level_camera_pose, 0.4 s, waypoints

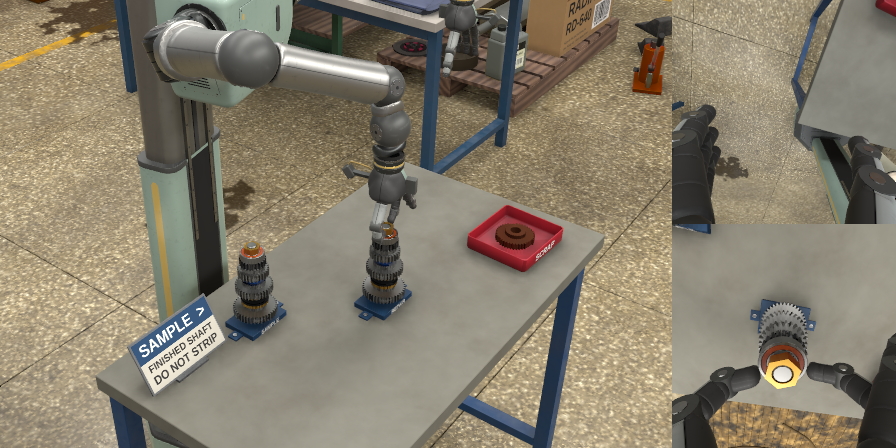R 102 1047 1534, 0 100 0, 38 0 93, 41, tips 0 -30 128, 23 99 132, 0 28 130, -23 99 133. L 300 943 2132, 0 100 0, -43 0 -91, 126, tips 0 76 145, 23 -74 147, 0 -74 147, -23 -74 147. Base. Camera 2048, 0 56 83, 100 0 0
R525762634500600500538500593041t500500500i500500500m500500500r500500500 L575736783500600500457500409126t500500500i500500500m500500500r500500500 B500500500

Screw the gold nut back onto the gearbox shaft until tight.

R525762633500600500453500589041i500504496r500504496 L575736783499600500457500409126
